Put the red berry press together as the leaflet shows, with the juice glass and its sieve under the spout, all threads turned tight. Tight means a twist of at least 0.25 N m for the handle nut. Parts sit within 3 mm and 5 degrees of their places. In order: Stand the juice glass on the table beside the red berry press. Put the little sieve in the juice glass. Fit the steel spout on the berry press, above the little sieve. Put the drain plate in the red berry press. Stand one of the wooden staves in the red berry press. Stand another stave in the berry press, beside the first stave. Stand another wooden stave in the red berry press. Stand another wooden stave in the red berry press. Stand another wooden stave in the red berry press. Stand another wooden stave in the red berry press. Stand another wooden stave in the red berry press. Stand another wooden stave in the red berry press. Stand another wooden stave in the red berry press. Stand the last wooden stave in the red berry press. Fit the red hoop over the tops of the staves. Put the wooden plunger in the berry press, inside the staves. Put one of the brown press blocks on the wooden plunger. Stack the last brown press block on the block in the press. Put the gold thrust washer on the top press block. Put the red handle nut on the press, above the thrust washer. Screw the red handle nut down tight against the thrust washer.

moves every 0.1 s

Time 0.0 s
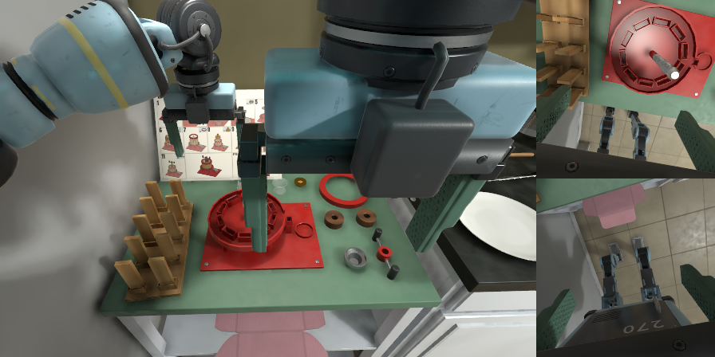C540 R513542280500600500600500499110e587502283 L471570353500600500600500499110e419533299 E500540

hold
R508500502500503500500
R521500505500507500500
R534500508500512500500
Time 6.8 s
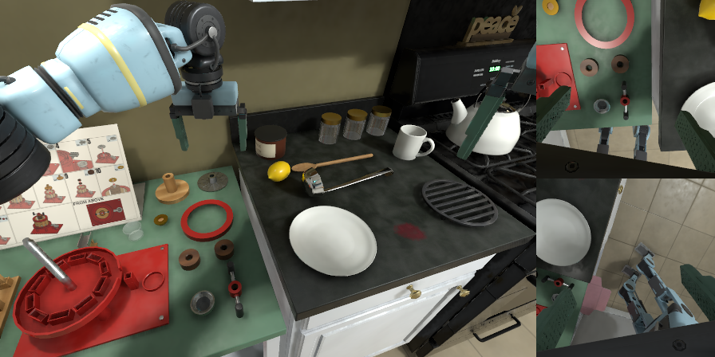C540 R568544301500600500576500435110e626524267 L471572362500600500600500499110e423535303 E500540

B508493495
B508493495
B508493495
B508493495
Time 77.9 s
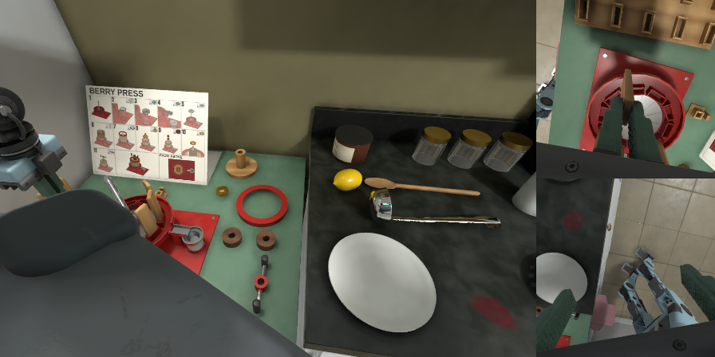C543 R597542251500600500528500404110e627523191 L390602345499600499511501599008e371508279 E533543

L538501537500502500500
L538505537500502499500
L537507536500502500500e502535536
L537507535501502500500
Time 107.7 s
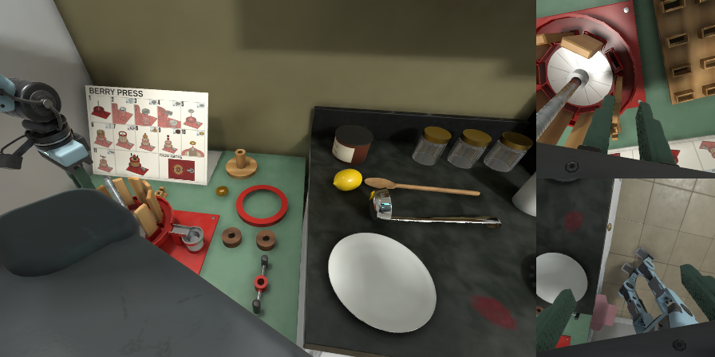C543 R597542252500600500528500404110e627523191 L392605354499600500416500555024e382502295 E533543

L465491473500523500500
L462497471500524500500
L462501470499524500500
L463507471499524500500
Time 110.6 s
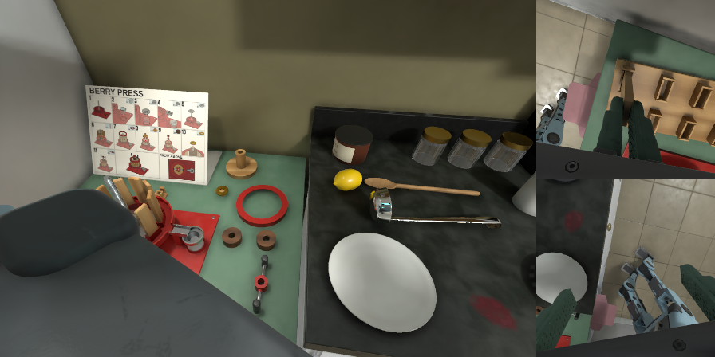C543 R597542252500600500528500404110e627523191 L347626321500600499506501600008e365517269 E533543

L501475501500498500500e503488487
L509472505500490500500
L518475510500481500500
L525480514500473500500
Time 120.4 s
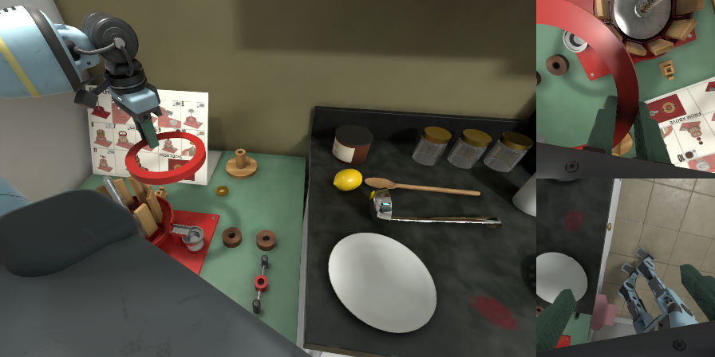C543 R597542251500600500528500404110e627523191 L430584369500600501431500572019e380533312 E533543

L449506498499527501500e483573485
L454517498499530501500e492566486
L466532498499530501500e494539485
L478542498499529500500e493522484
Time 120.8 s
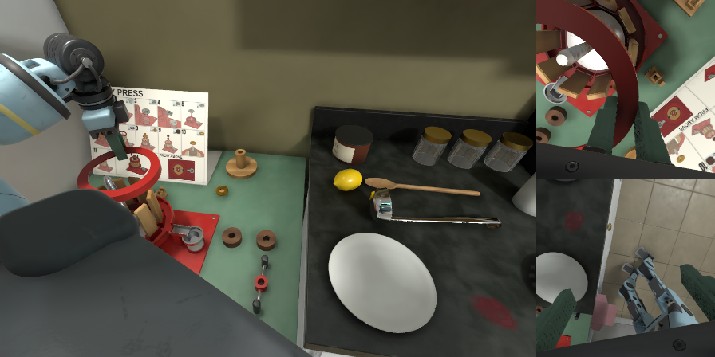C543 R597542251500600500528500404110e627523191 L412594369500600501469499595019e375560305 E533543

L489539498499523500500
L496531499499516500500
L500517500499508500500
hold
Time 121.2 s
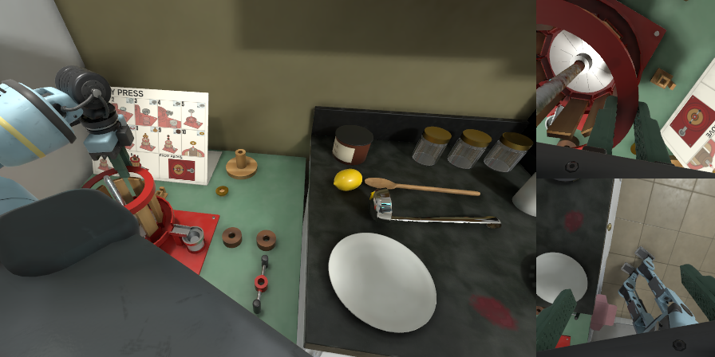C543 R597542252500600500528500404110e627523191 L411606369500600500489500599019e374565302 E533543

L500499499
hold
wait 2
L499501498
L497502497
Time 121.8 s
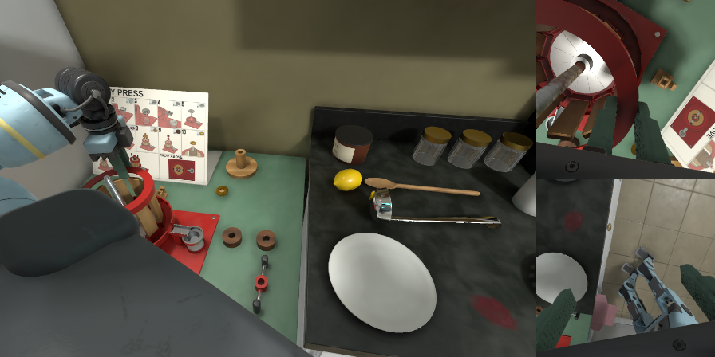C543 R597542252500600500528500404110e627523191 L410606368500600500489500599019e374565302 E533543

L498506497
L499509499
L500511500
L500510500
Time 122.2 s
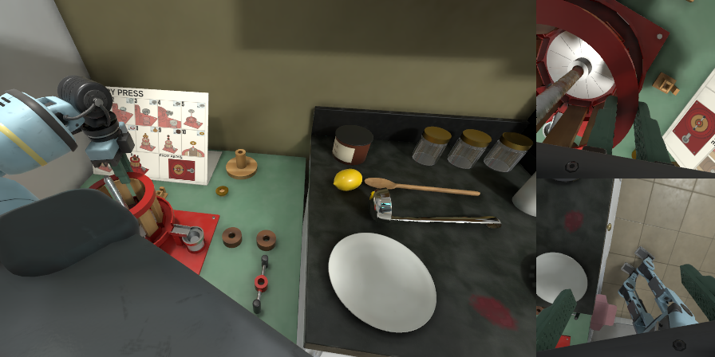C543 R597542252500600500528500404110e627523191 L410611368500600500489500599019e374567301 E533543

L500506499
hold
hold
L500501500500500500516
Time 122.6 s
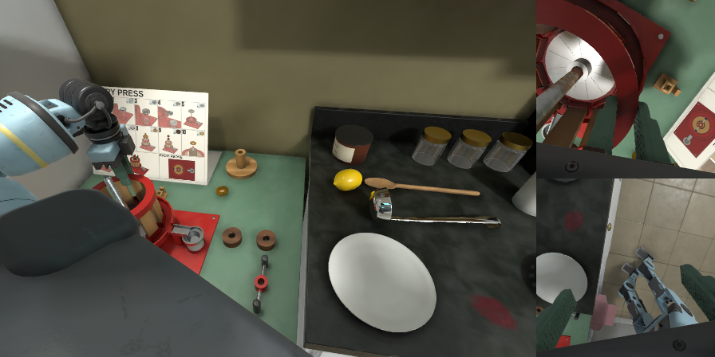C543 R597542252500600500528500404110e627523191 L410611368501600500489500599020e373567301 E533543

hold
hold
hold
L500495500
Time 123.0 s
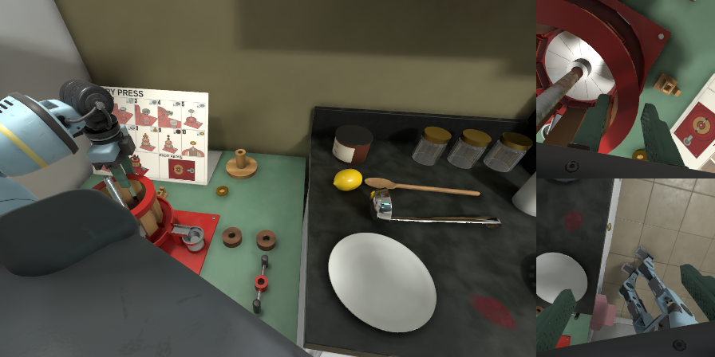C543 R597542252500600500528500404110e627523191 L410611368501600500489500599035e373567301 E533543

L500488500
L510483500500497499521
L528484499501493497500
L543489498501490495500
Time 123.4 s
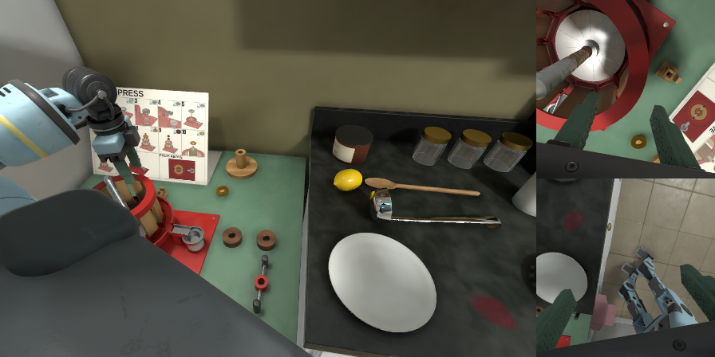C543 R597542252500600500528500404110e627523191 L418605368504600501482500598056e374564303 E533543

L551495498501488494500
L553499498502487494500
L552499498502487493500e510440518
L553499498502486493500e518434521
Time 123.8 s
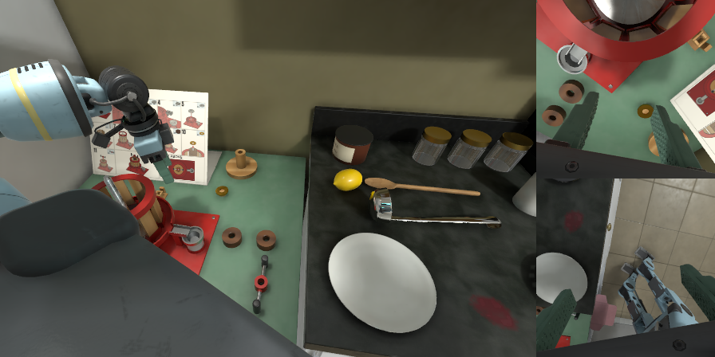C543 R597542251500600500528500404110e627522191 L441604366512599505463500593056e377544310 E533543

L554500499503486493500e527446522
L555500501503487493500
L553499505504487493500
L547503515504487493500
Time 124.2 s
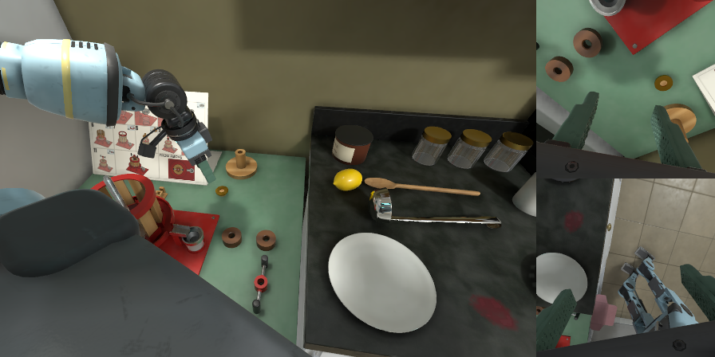C543 R597542251500600500528500404110e627523191 L464604367518597513445500584056e392524320 E533543

L536507531504487493500
L522512543505487494500
L511517549505487494500
L505520551505487494500
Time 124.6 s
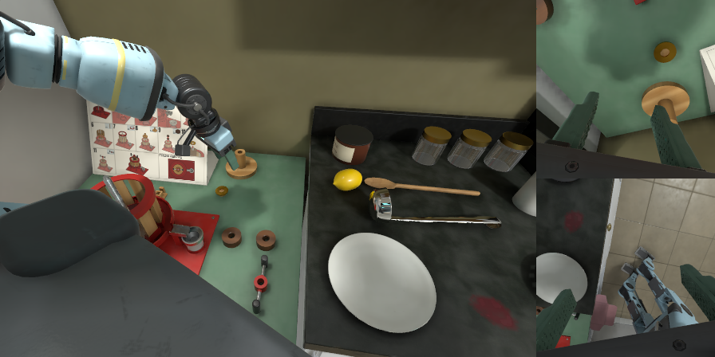C543 R597542251500600500528500404110e627523191 L473610386523595522429501571056e406521329 E533543

L503522551506487495500
L504521551507487496500
L504521551506487496500
L503521552506487496500
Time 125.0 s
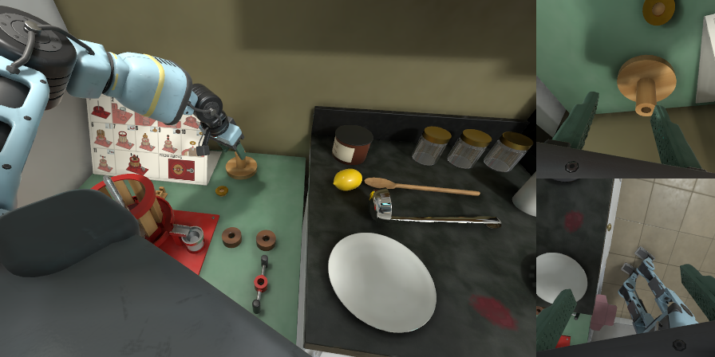C543 R597542251500600500528500404110e627523191 L475620408523591534417501555056e419529336 E533543

L502521552507487496500
L502518546507488497500
L501515535505491498500
L501509525504494499500e523516503
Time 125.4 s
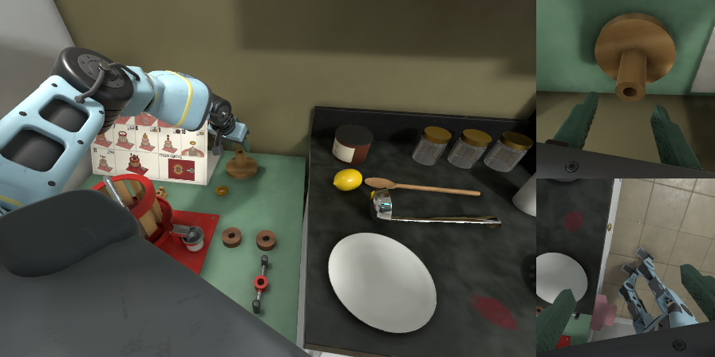C543 R597542251500600500528500404110e627523191 L476627425521588543409501541056e432542341 E533543

L500504512e515505502
L500500504
hold
hold
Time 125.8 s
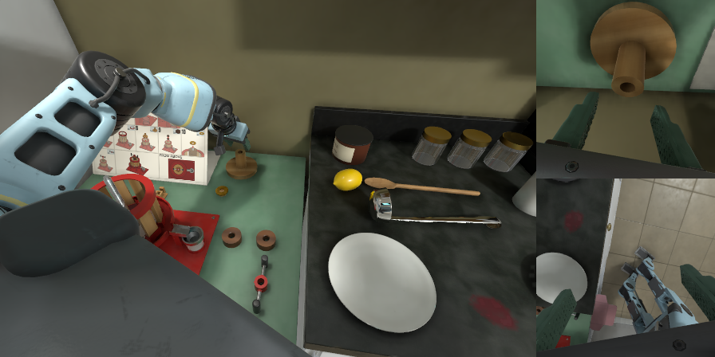C543 R597542251500600500528500404110e627523191 L476627427520587545408501540056e436543341 E533543

L499490500
L500482500
L500486500
hold
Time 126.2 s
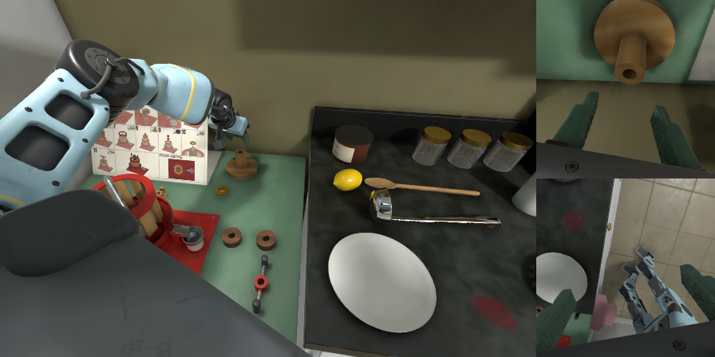C543 R597542251500600500528500404110e627523191 L476622427520587545409500540056e435539341 E533543

hold
hold
hold
B502495502
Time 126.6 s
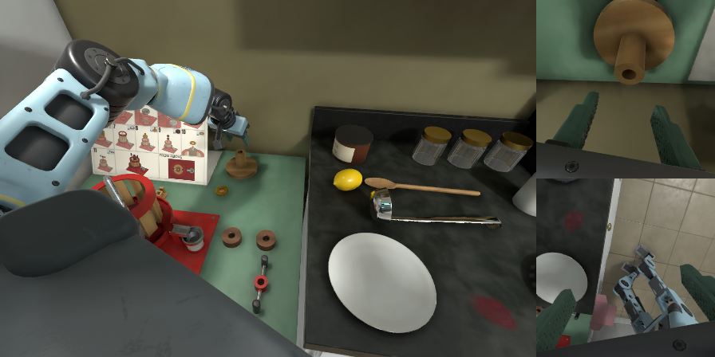C543 R597542251500600500528500404110e627523191 L476623427520587545409500540056e435539341 E533543

B506487505
B511479508
B514474509
B514473509
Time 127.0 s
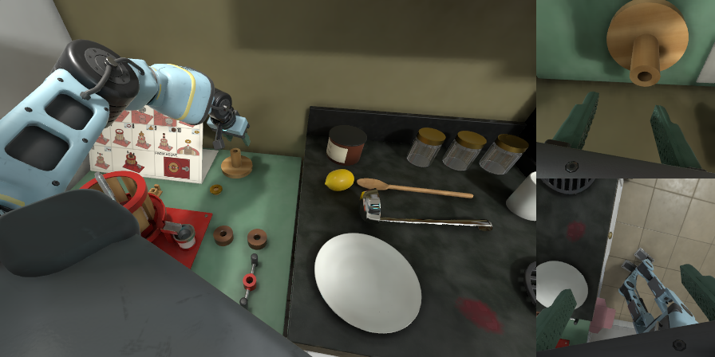C543 R597542251500600500528500404110e625522191 L476623427520587545409500540056e433539341 E533543

L500500500 B512476508
B508483506
B504493503
hold
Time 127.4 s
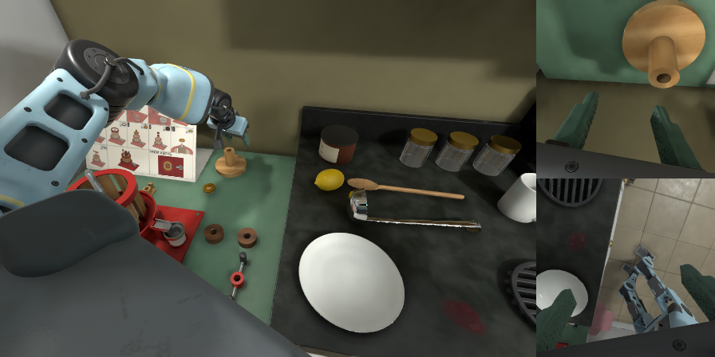C543 R597542251500600500528500404110e627523191 L475622427520587545408500540056e434539341 E533543

hold
hold
hold
hold
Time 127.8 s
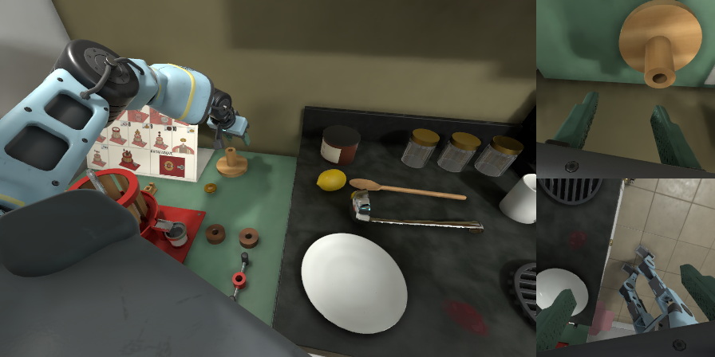C543 R597542251500600500528500404110e627523191 L476622427520587545408500540056e434539341 E533543

hold
hold
hold
R501503500 L500498500
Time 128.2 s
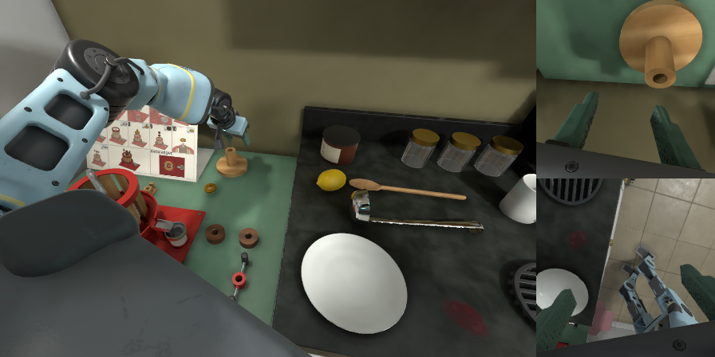C543 R597542251500600500528500404110e627523191 L476622427520587545409500540056e435539341 E533543

R501509501499500500500e502508503 L501497500e497497502
R501513501499500501500e504513504 Le495497503
R500515501e505516504 Le493500504
R500510500e503513502 L500495502e493498502
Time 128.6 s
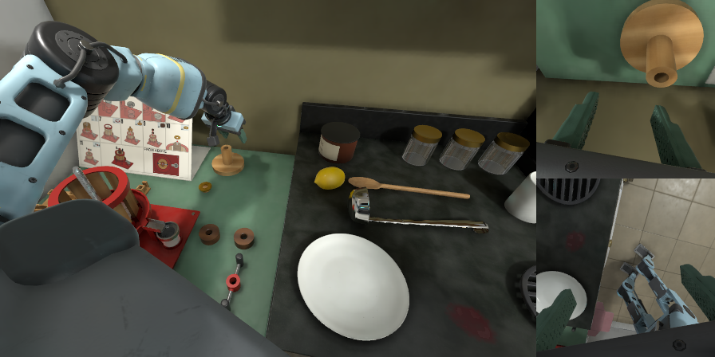C543 R594542248499600499528499404110e626521188 L473616422520587545409500540056e430532337 E533543

R499511499e503512502 L499500500e495502502
R499508499e502509501 L500500500e496502501
R499504499501500499500e501505499
hold
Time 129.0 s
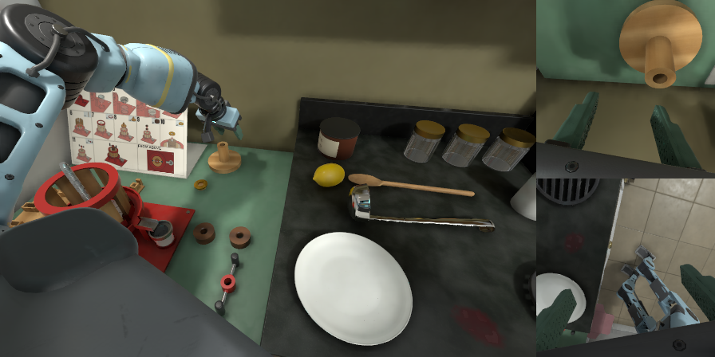C543 R592540245500600500528500404110e625520186 L471611420520587545409500540056e426528335 E533543

R500499499
hold
R500501500
hold
